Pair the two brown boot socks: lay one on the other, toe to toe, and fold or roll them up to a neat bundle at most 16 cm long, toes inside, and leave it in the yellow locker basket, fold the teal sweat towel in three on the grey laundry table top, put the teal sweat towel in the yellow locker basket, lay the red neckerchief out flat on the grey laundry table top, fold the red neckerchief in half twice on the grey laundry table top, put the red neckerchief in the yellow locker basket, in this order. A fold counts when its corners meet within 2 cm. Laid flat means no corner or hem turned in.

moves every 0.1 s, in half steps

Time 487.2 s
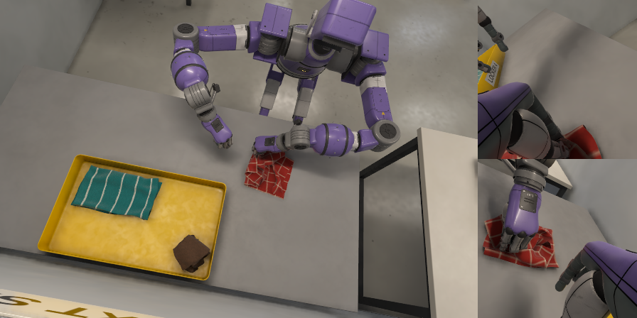C569 R508738356500600500571500430028t514517625i515577626m506544574r490540566e473705441 L551762358500600500599500487000t515461626i517447626m506457574r490460566e648708354

Lt501491497i501508498
Lt501481492i502517493m500500498r500500498
Lt502472488i504526488m500500497r500500497
Lt502472487i502528486m500500497r500500497
L500500500i499525488m500500497r500500497
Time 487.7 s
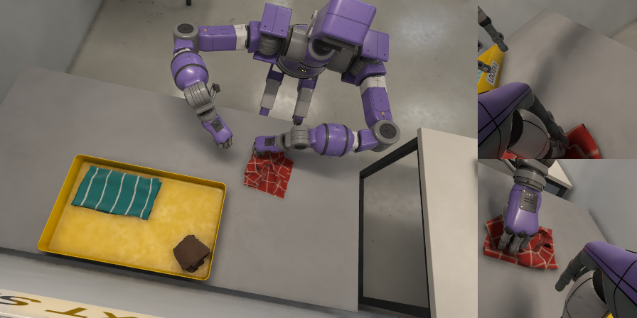C569 R508738356500600500571500430028t514517625i515577626m506544574r490540566e473705441 L551762358500600500599500487000t510456624i519450626m506457571r490460563e648708354

Lt507476489i503525487m500500497r500500497
Lm500500497r500500497
Lm500500497r500500497
Lm500500497r500499497
Lm500500497
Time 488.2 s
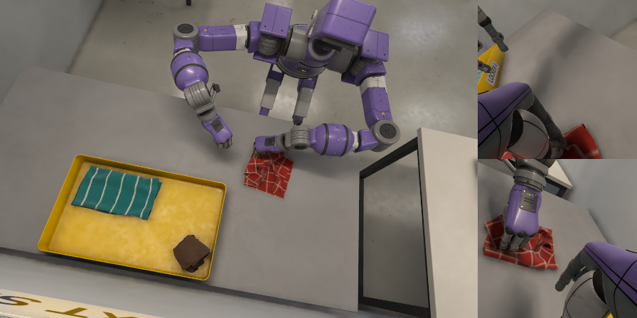C569 R508738356500600500571500430028t514517625i515577626m506544574r490540566e473705441 L551762358500600500599500487000t509456623i517450625m507457567r490459558e648708354

Lm500500497r500499498
Lm500499498r500499498
hold
Lm500499499r500499499
Lm500499499
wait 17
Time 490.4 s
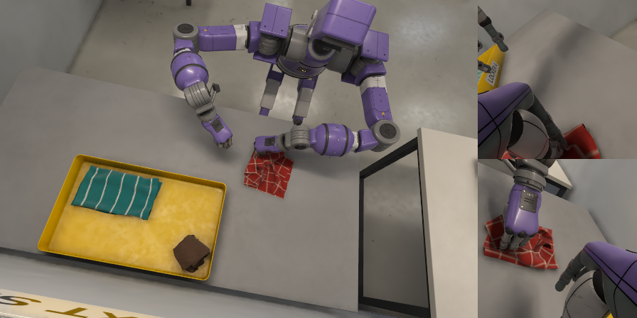C569 R508738356500600500571500430028t514517625i515577626m506544574r490540566e473705441 L551762358500600500599500487000t508456623i517450625m506455563r490457556e648708354

L504478498
L510454497500496500500
L524438495500490500500
L540434491500484500500
L555442485499480498500e556456510
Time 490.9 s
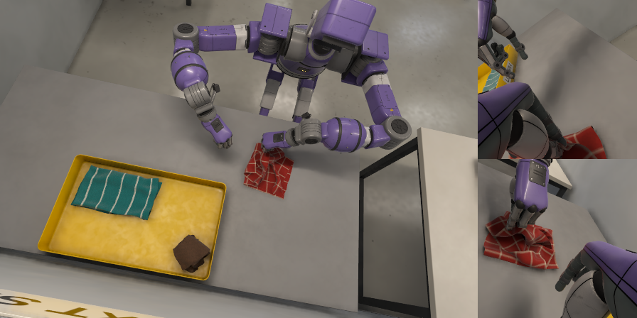C569 R508738356500600500571500430028t514517625i515577626m506544574r490540566e473705441 L557749357500600500600500495000t508456623i517450625m507455563r490457556e654702355

L562452484499480498500
L558462486502482499500
L548470489502484499500
L529484494
L510494497500496500500
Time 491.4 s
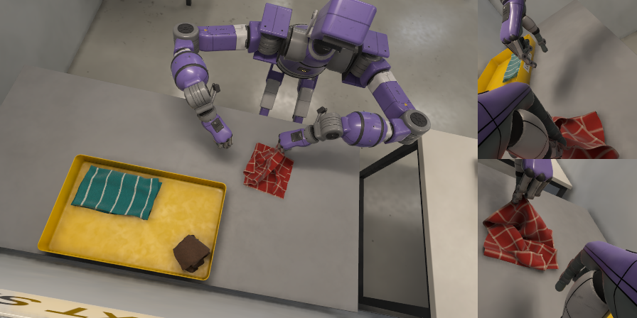C569 R508738356500600500571500430028t514517625i515577626m506544574r490540566e473705441 L569741354500600500600500508000t508456623i517450625m506455563r490457556e667696358

hold
hold
hold
hold
hold
hold
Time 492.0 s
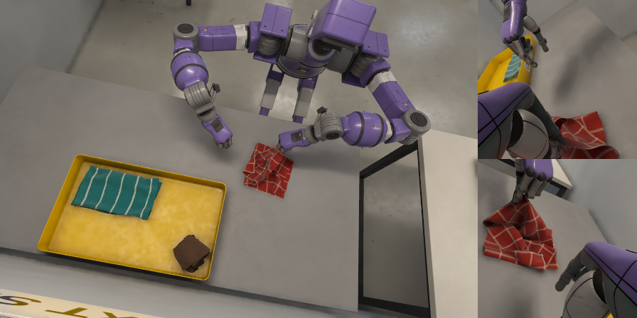C569 R508738356500600500571500430028t514517625i515577626m506544574r490540566e473705441 L569741354500600500600500509000t508456623i517450625m507455563r490457556e667696358

R518504491501490502500
R535510480504480503500
R547514474504472504500
R553516471503468505500
R558516468503466505500
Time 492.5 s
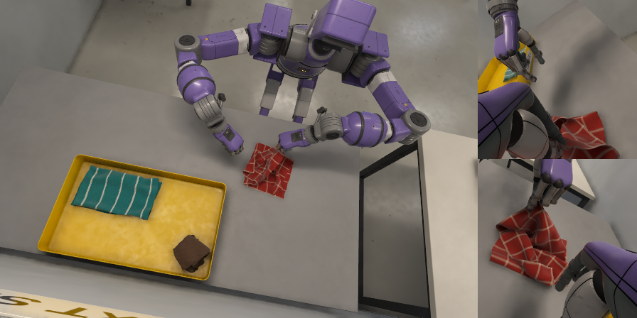C569 R519741350496600502585504447028t514517625i515577626m506544574r490540566e476707429 L569741354500600500600500509000t508456623i517450625m507455563r490457556e667696358

R559518470504466507500e526502428
R557520471504468507500e527496435
R557520471502472508500e532500435
R554526475503476510500e533506441
R552532478503480510500
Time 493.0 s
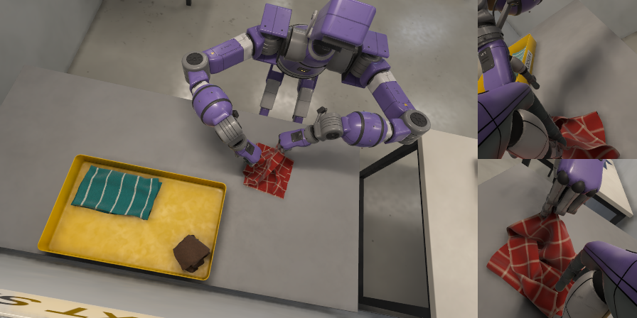C569 R534747343488599504595513472028t514517625i515577626m506544574r490540566e484707411 L569741354500600500600500509000t508456623i517450625m507455563r490457556e667696358

R546540481503484510500
R539548485502486508500
R521558492
R499558498
R473542505
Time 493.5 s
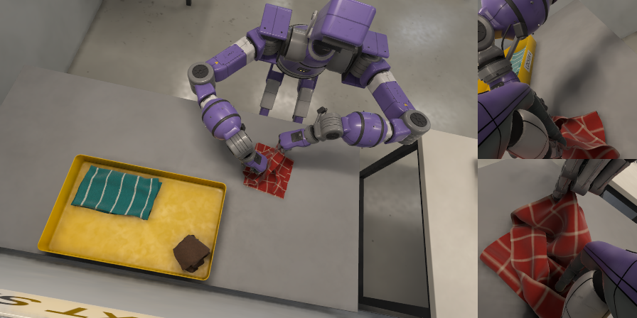C569 R540759340483598504596518480028t514517625i515577626m506544574r490540566e489713404 L569741354500600500600500509000t508456623i517450625m507455563r490457556e667696358

R450522507
R437510509e478496531
R434506511
R435506508
R433508509
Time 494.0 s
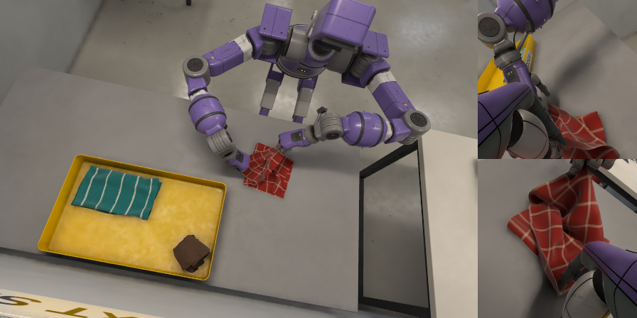C569 R522763342483599504596517479028t514517625i515577626m506544574r490540566e484713411 L569741354500600500600500509000t508456623i517450625m507455563r490457556e667696358

R435506508
R437498507
R448480508
R462460510500502500500
R479450511498514496500
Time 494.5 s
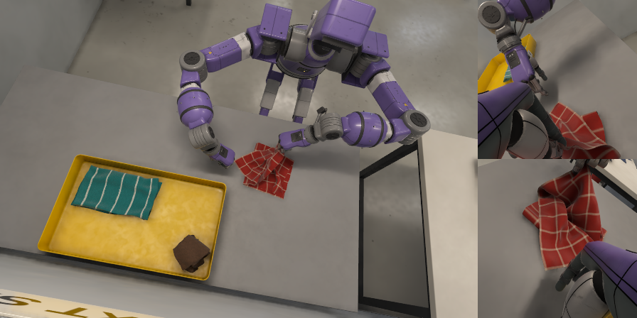C569 R509758345484599504596516478028t514517625i515577626m506544574r490540566e481712416 L569741354500600500600500509000t508456623i517450625m507455563r490457556e667696358

R490450512497530490500e481478539
R498460510495544485500
R503466510492550484500
R503474510493546486500
R505478509494540488500
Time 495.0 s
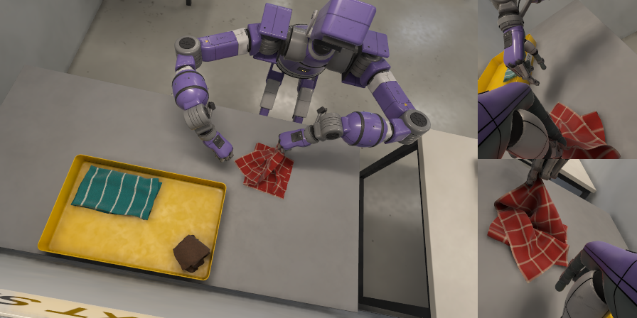C569 R509749348497600502581503441028t514517625i515577626m506544574r490540566e476709429 L569741354500600500600500509000t508456623i517450625m507455563r490457556e667696358

R503488505495524491500
R501496502
hold
hold
R518504500500490500500t501502500i500498500
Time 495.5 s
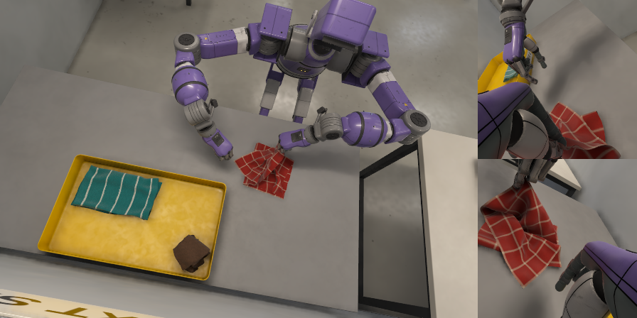C569 R510748348500600500577500436028t514517625i515577626m506544574r490540566e475709432 L569741354500600500600500509000t508456623i517450625m507455563r490457556e667696358

R539508498500480500500t501506499i501493499m500500499r500500499
R563514497500466500500t500501500i500498500m500500501r501500500
R577516497500458500500t500500499m500500501r500500501
R571514498500462500500t500499500r500500501e516504456
R551510499500474500500
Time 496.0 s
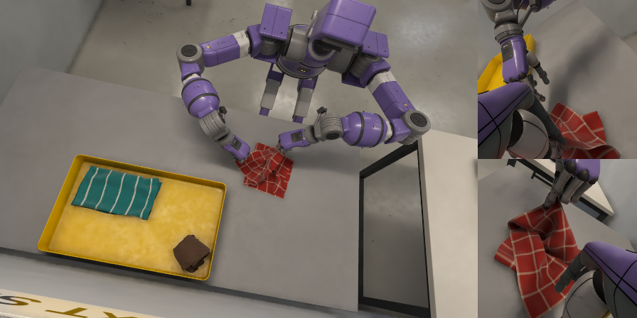C569 R526751347500600500593500463024t515520624i515574626m506543575r490540567e478711423 L569741354500600500600500509000t508456623i517450625m507455563r490457556e667696358

R526504498500486500500
R509502500
hold
hold
R509520500500496500500
R520542499499490503500
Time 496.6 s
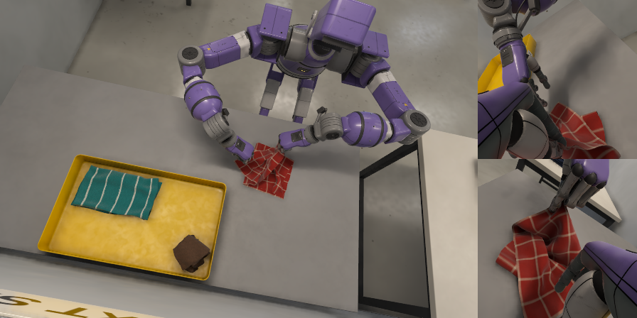C569 R529753347500600500595500467024t515520624i515574626m506543575r490540567e479711420 L569741354500600500600500509000t508456623i517450625m507455563r490457556e667696358

R524560499499488503500
R521564498501490502500
R513552500
R504530500
R500514500
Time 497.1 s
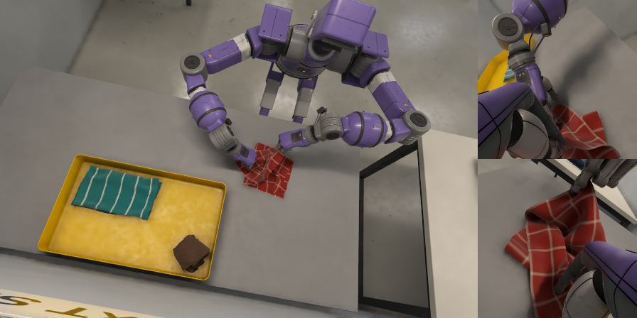C569 R534766347499600500597501474024t515520624i515574626m506543575r490540567e481717417 L569741354500600500600500509000t508456623i517450625m507455563r490457556e667696358

hold
Ri500501500
hold
Rt500503500i500498500
Rt500505500i500496500
hold
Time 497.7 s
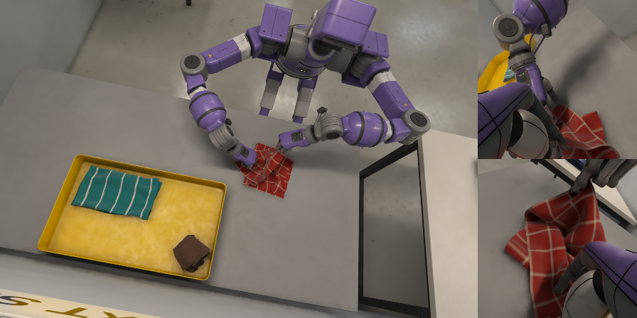C569 R534766347499600500597501474020t515523624i515572625m506543575r490540567e481717417 L569741354500600500600500509000t508456623i517450625m507455563r490457556e667696358

Rt500504500i500496500
Rt500504500i500496500
Ri500496500
Rt500504500i500496500
Rt500504500i500496500
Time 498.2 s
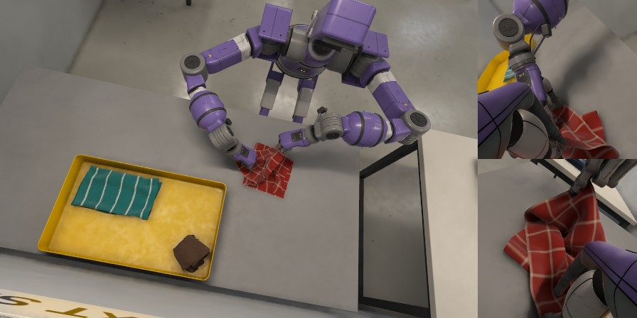C569 R534766347499600500597501474013t515528624i515570625m506543575r490540567e481717417 L569741354500600500600500509000t508456623i517450625m507455563r490457556e667696358

Ri500495500
Rt499503500
Rt499503500i500495500
Rt500503500i501495500
Rt500504500i500495500
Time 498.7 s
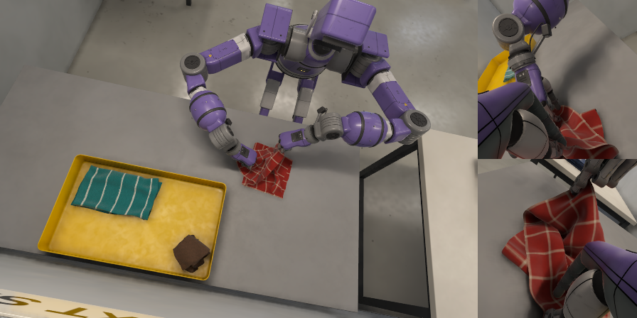C569 R534766347499600500597501474006t515533624i515565625m506543575r490540567e481717417 L569741354500600500600500509000t508456623i517450625m507455563r490457556e667696358

Rt500504500i500495500
R496508502t500504500i501495500
Rt500504500i501494500
Rt500504500i501494500
Rt500504500i501494500m500500499
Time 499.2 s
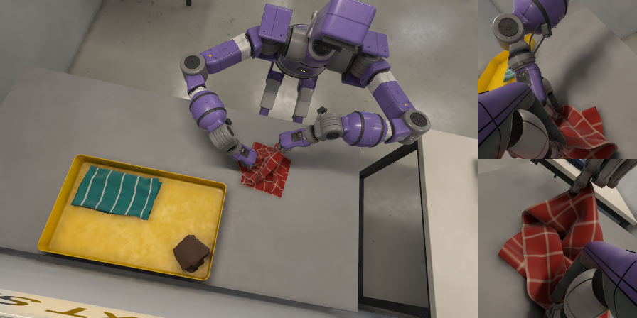C569 R534766347499600500597501474000t515539624i516558626m506544575r490540567e481717417 L569741354500600500600500509000t508456623i517450625m507455563r490457556e667696358

Rt500504500i501494500
Rt500505500i501494500
Rt500505500i501494499
Rt500505500i501493498
Ri500497499
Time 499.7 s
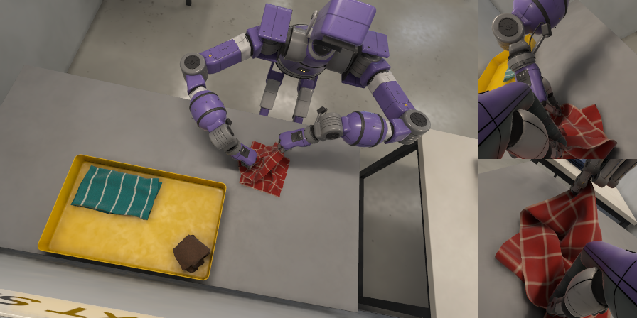C569 R534766347499600500597501474000t515543625i517553626m506544574r490540567e481717417 L569741354500600500600500509000t508456623i517450625m507455563r490457556e667696358

Rt501510496i502489496m500500499r500500498
Rt502521492i504478491m500500497r500500497
Rt503526488i505472487r500500497
Rm500500497r500500497
Rm500500497r500500497
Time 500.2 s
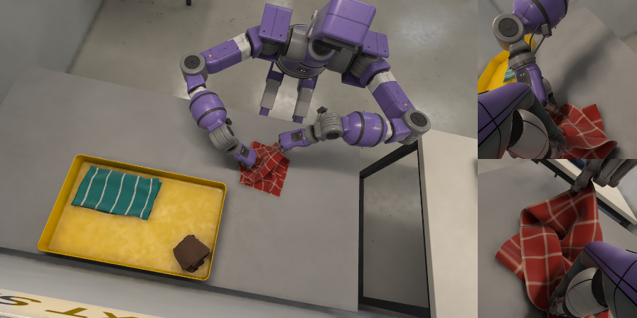C569 R534766347499600500597501474000t512544625i517551625m506544571r490540563e481717417 L569741354500600500600500509000t508456623i517450625m507455563r490457556e667696358

Rm500500497r500500497
R497506499m500500497r500500497 L504502498
R496498500500502500500m500500497r500501497 L522502495500498500500
R496488502499506498500m500500497r500501497 L547504492500494500500e544500516
R499476503499510498500m500500497 L571506489500492500500e567500526
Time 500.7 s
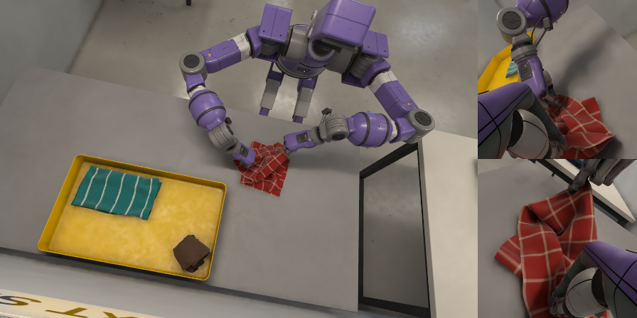C569 R533764347499600500596501471000t511544625i517550625m506544565r490541558e481716418 L575742353500600500599500511000t508456623i517450625m507455563r490457556e672696359

R504468503499512498500m500500497r500501498 L585510486500490500500
R507470505499514498500m500501498 L590518483502490499500
R513476509500518500500r500501499 L589526482501488497500
R521480514500522500500t504500500i499500500m500500502r500500501 L581538483499488498500
R527484518500526500500m500499505r500499505 L579546483500490500500
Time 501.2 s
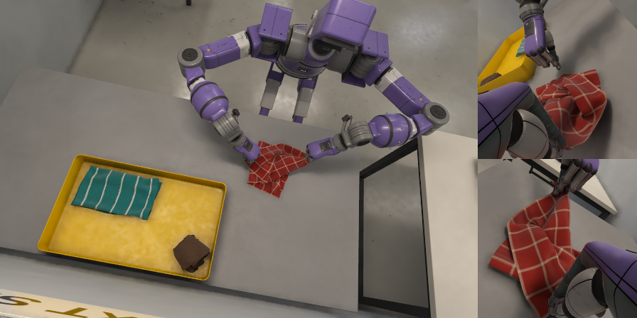C569 R536758349499600500591500458000t512542625i517551625m506544564r490542556e479713421 L597748349500600500598500521000t508456623i517450625m507455563r490457556e693701370

R530490519499528498500t503505498i500496499m500499507r500498506 L572554484502492499500e554520544
R531492518501528497500t503511496i502490497m500501500r500501500 L568558484501492497500
R526494516502524499500t502507498i501494498m500500497r500501497 L555556485499494498500
R521498514500518500500t502505499i501496499m500500498r500501499 L541552488
R513500509500512500500t502504499m500499502r500499502 L528538493
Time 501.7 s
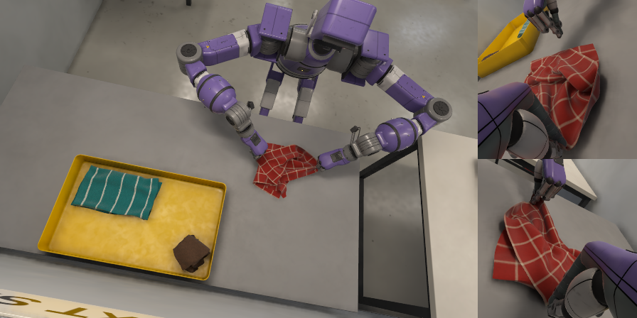C569 R544756354500600500578500438000t513542625i517552626m506544566r490542559e477712425 L613763345501600500597499526000t508456623i517450625m507455563r490457556e703707380

R507500505500508500500t502504498m500500504r500499503 L516524496
R504500503i501497499r500499503 L508512498
Rm500500503
Ri500497499m500500501
Rt501503499i499500500m500500501r500500501
Rm500500501r500500502
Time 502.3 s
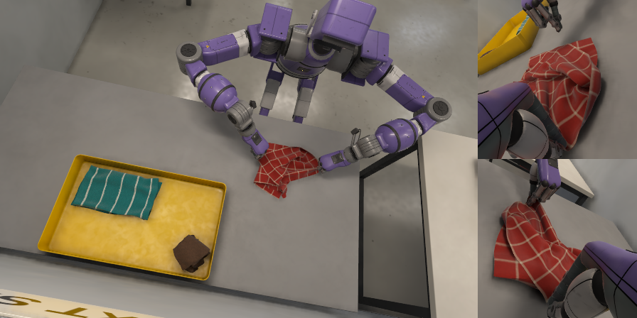C569 R544756354500600500576500436000t513540625i517551625m506544570r490541562e477712425 L615765344501600500597499526000t508456623i517451625m507455563r490457556e704708381

Rt501505498i500498499m500500502
Rt501506498i501496499m500500499r500500499
hold
R495504503m500500497r500500498 L499500498500498500500
R483512506r500500498 L501500497501496502500
R471520508 L502500499501494502500
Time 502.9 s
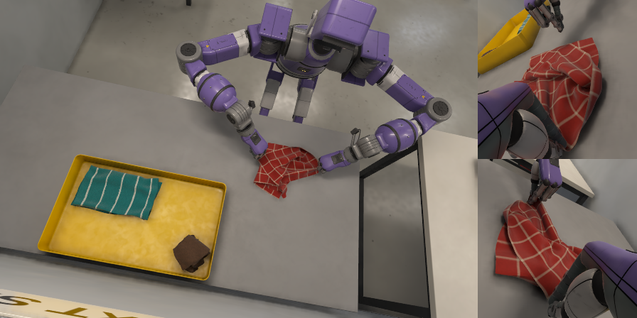C569 R543757355500600500577500436000t513541624i517551626m506544569r490541562e477712426 L615765344500600500596500527000t508456623i517451625m507455563r490457556e704708381

R464524509 L502500499498492501500
R464528509i501497499 L501502497498492501500
R470528506502498499500 L504502498500492500500
R476524505 L504502498500494500500
R481518503500500500500t502503499i500500499 L502500499500496500500
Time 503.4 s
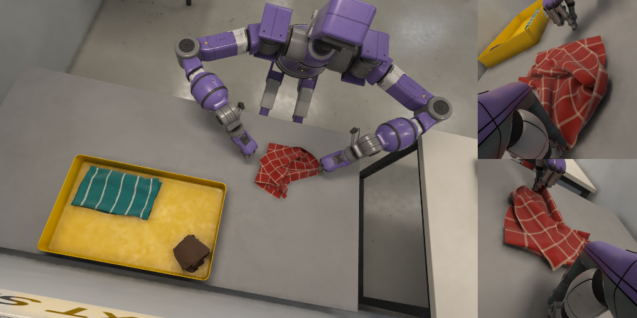C569 R535763357500600500577500436000t513541624i518550625m506544569r490541561e475713433 L616765344500600500594500533000t508456623i517451625m507455563r490457556e705708382

R488512504t501502499m500500501r500500501
R495506503i500501500m500500502r500500502
R500502500t501503499m500500503r500500503
hold
hold
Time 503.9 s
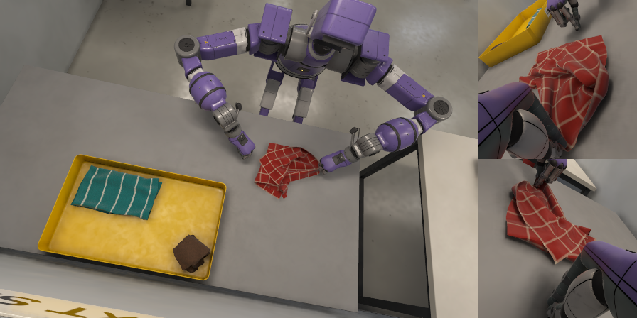C569 R533766357500600500577500436000t513539624i518550625m506543572r490541564e475714434 L616765344500600500594500534000t508456623i517451625m507455563r490457556e705708382

R500500500499500498500 L500502500
R498502501492500493500t501500499i500505501 L502504499497500508500t509482493i503518492m500500501r500500501
R496504502487500488500t500487501i498518503m500500501r500500501 L503506501495500516500t508503500i500497500m500501505r500501505
R497502504491500491500t501475500i498528502m500500502r500499502 L505506502496500513500t508523502i498477502m500503508r500503507
R497502504t501474500i498529501m500500502 Lt508530501i498471501m500501508r500502507
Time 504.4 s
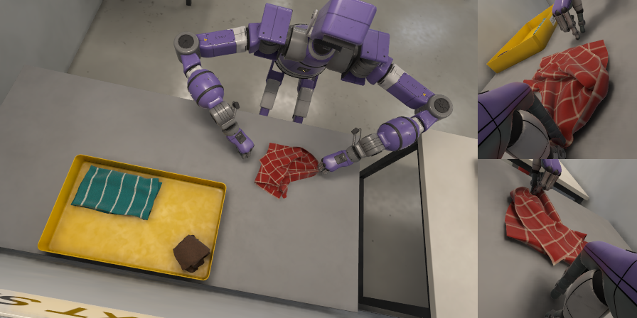C569 R533765358506600494577491436016t514525624i517569628m506543573r490540565e474714438 L616766343492600497594509534002t513465624i516439626m507457569r490459561e708709386

R495504503t501476499i498521498 L505504502t506531500i498472499m500500506r500501506
R495506503t501482499i499509498 L506506504t503528499i499484499m500500502
R496504504 L508506503t502522498i499494499m500500502
R494504505 L508506503t502517498i500499500
R494504505 L508504503t501510499
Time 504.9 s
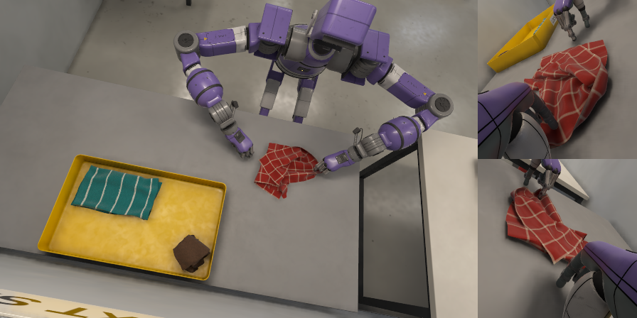C569 R532765358506600494577492436041t515507623i515583626m506543574r490540566e474714439 L617766344492600497594508534044t517496622i515419625m507457574r490460566e709709387

R494504505t500498501i500499500 L506504504t500505500
R494504505t500500501 L506504504t500500501
R493504504t500502501 L508504503t501497501
R493504504 L508504503t502496501
R493504504t500501500i500499499 L506504504t501497501
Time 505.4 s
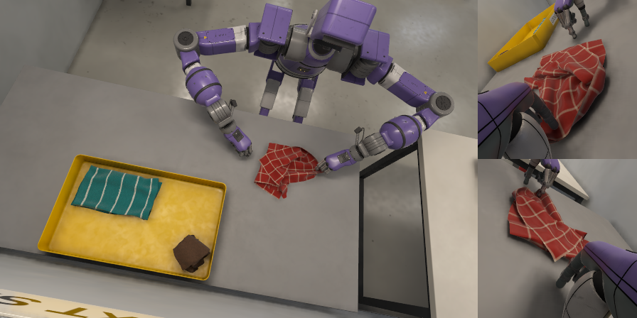C569 R530765360506600494577492436037t516511624i515582626m506543574r490540566e473713441 L619765345492600497594508534040t518492623i515419625m507457574r490460566e710709388

R494504505 L506504504t501498501
R494504505t499500500 L506504504t500498500
R494504505 L506504504t499498500
R496502504 L508504503t498498500
R494502505t499497501 L508502503t498499500
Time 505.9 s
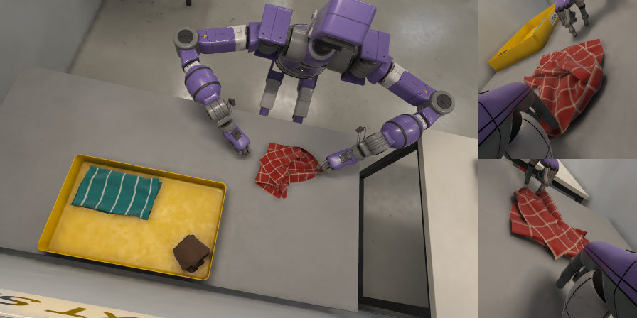C569 R529765361506600494577492436034t515513624i516581625m506543574r490540566e473713442 L621765345492600497594508534033t517486623i515419625m507457574r490460566e711709390

R493502504 L506502504t497500500
R493502504 L505502502t497501501
R495500503t500497500 L507498501
R496480500503500501500 L505480497501500497500t498503501
R502456495504500503500 L497456495502498495500
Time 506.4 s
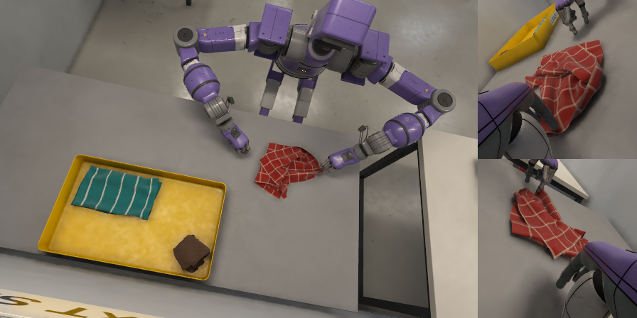C569 R527762361506600495577493436037t515510625i516581625m506543574r490540566e473712444 L622762345493600498594507534034t514487624i515419625m507457574r490460566e712708391

R521432485505504506500t500501500e504486464 L477432489503490492500t501501500
R539424476506510508500e508480445 L461422486504480491500e471466456
R546440472506512508500 L455438487503476492500
R543462478504512504500 L459462489502478495500
R528484488 L475484495501486497500
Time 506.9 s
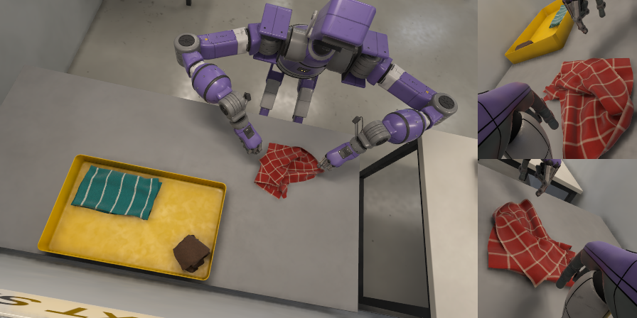C569 R537748356500600500571500430036t515511625i516581625m506543574r490540566e475708431 L613748343500600500587500550035t515488624i515419625m507457574r490460566e705702382

R510496497500502500500
hold
R500500500
hold
hold
R509504495496494497500 L494504501499510503500
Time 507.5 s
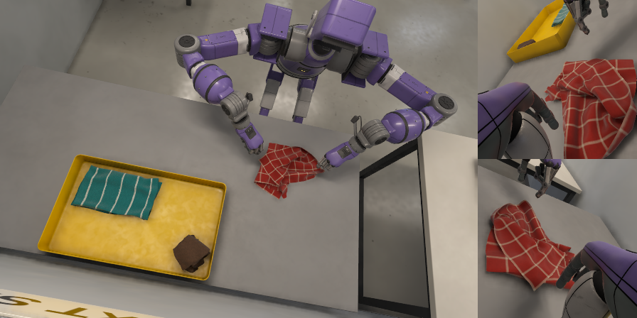C569 R538747356500600499571499430036t515511625i516581625m506543574r490540566e475708430 L613748343500600500587500550035t515488624i515419625m507457574r490460566e704701381

R524506490495488494500 L487508502498520505500
R540510482492478488500 L479512502497534508500
R551514476487472484500 L474516502496544511500
R558516473486468482500 L470518502497550513500
R560518472487468479500 L468520503497550513500
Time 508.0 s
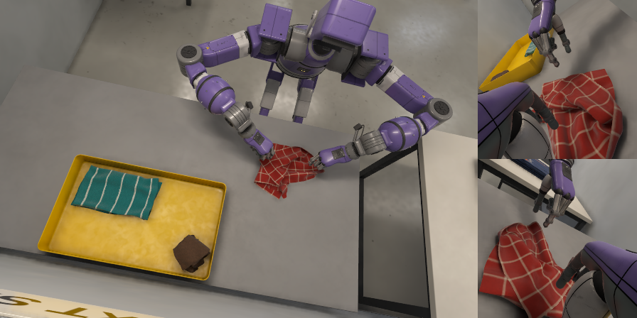C569 R550751350514599492585484449036t515511625i516581625m506543574r490540566e478713424 L606751343491600499598509516035t515488624i515419625m507457574r490460566e701705378

R556528474490468480500 L470530502497548513500
R549540477491472482500 L474540502499542512500
R531550486495484489500e515532481 L485548501501528506500e481524485
R510554497e507520496 L496548500e492516493
R501542502499500498500e502514504 L500536500e497512499
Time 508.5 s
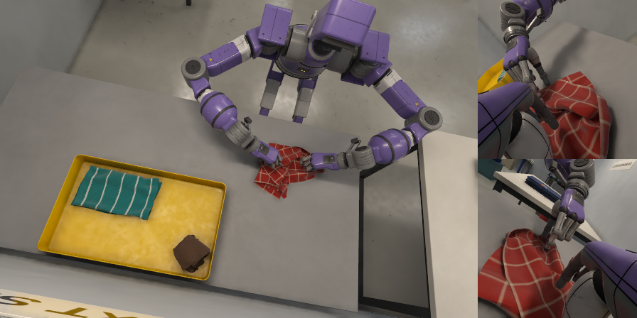C569 R559762346525596490589473464035t515512625i516581625m506543574r490540566e482722417 L601763344485599502598515491035t515488624i515419625m507457574r490460566e696712373

R500526500 L500524500e501510502
R499510498 L500510500e500502500
hold
hold
hold
hold
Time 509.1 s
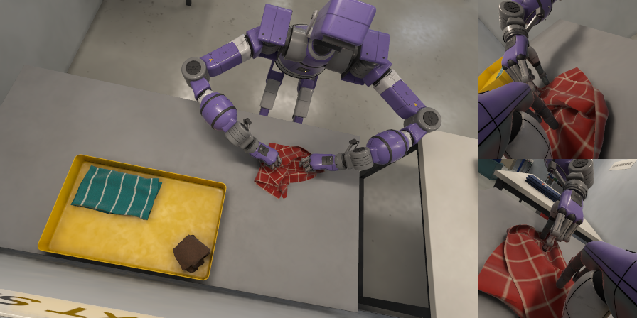C569 R559763346525596490589473464034t515513625i516581625m506543574r490540566e482723417 L601764344485599502598515491035t515488624i515419625m507457574r490460566e696713373

R488510506t500499499 L512500492
R476510510 L521502485
R469510514t499497500 L527502482
R469510514t499494500 L527500482498498501500
R467510514t499492501 L527502482
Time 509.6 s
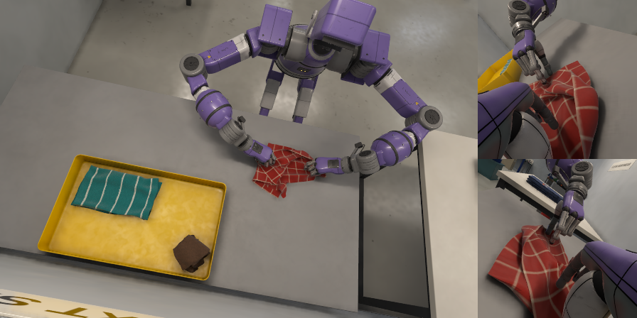C569 R553764348526596490589472464027t515520623i516581625m506543574r490540566e480723421 L607764340484599501598516492034t515487624i515419625m507457574r490460566e698713375

R465510515t499490501 L523502484
R457508517t500488501 L521502487t500502500
R450504521502498504500t500486501 L517498489
R457482517507498519500t500484501 L509474495499500489500
R471458513514500533500t499485501 L500450504499500480500t500505500
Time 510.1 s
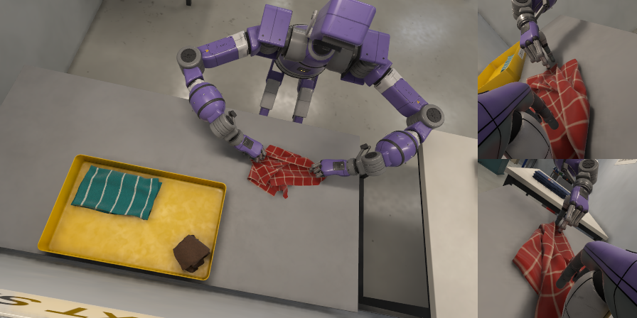C569 R543762353517598493591482464040t515507624i516581625m506543574r490540566e477720428 L611761338489599500599511492034t516487624i515419625m507457574r490460566e699712376

R487448505515500535500t500496500e503456467 L491444509498500479500t499503500e482458482
R498458501512500528500t500505500 L491458509500500482500
R502476499506500517500t500507500 L494476505499500489500t500499500
R500492500t500506500
L498498501
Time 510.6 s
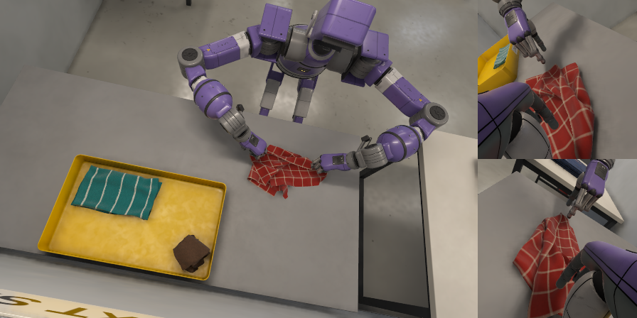C569 R541754353500600500593500463035t515512624i516581625m506543574r490540566e479713421 L610753339500600499600500492035t515488624i515419625m507457574r490460566e697706373

hold
hold
hold
L496518488502504499500
L493536477501508497500
L491552473501508497500
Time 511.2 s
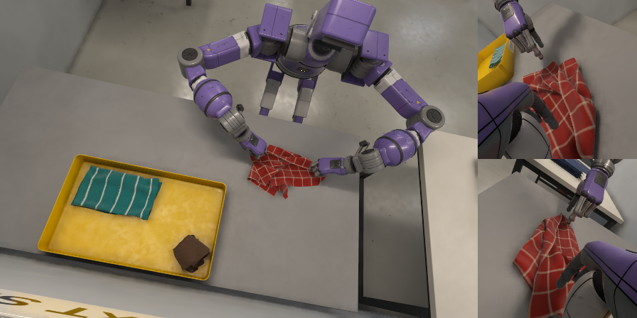C569 R541754353500600500593500463035t515512624i516581625m506543574r490540566e479713421 L609757337501600500599499489035t515488624i515419625m507457574r490460566e694707371

L493556477499506498500
L495544487499504498500
L497528495
hold
L502508499500500500500
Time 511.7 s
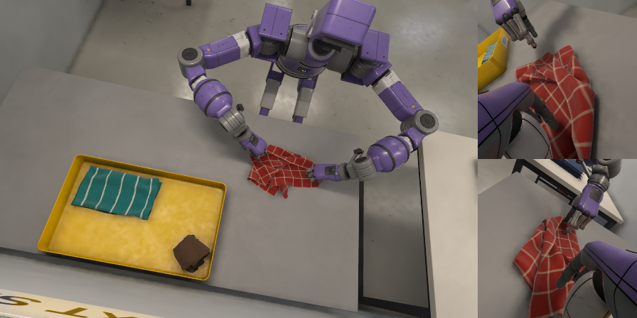C569 R541754354500600500593500463035t515512624i516581625m506543574r490540566e479713421 L608766334501600500599499486035t515488624i515420625m507457574r490460566e691712369

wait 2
Lt499497500i499503500
Lt499495500i499505500
hold
L503510501t500495500i500505500
Li500505500
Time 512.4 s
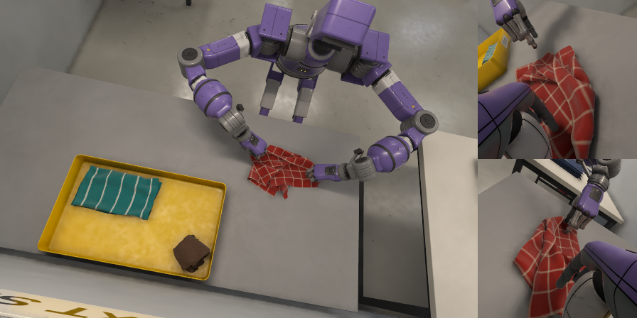C569 R541754353500600500593500463035t515512624i516581625m506543574r490540566e479713421 L608766334501600500599499486029t515484624i514423625m507457574r490460566e691712369

Lt500496500
hold
L503508501t500496500i501505500
Lt500496500
hold
L502510499t500496500i500504500
hold
Lt500496500i500504500
L503510501t500496500i500504500
Lt500496500
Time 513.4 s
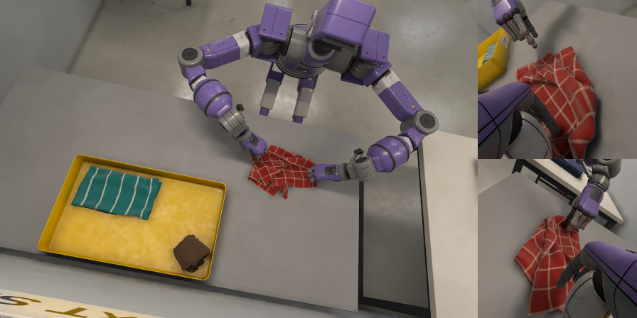C569 R541754353500600500593500463035t515512624i516581625m506543574r490540566e479713421 L608766333501600500599499486019t514477624i514429625m507457574r490460566e691712369

L503508501t501496500i501504500
Lt501496500i501504500
Lt500496500i500504500
L503510501t500496500i500504500
Lt500496500i500504500
Lt500496500i500505500
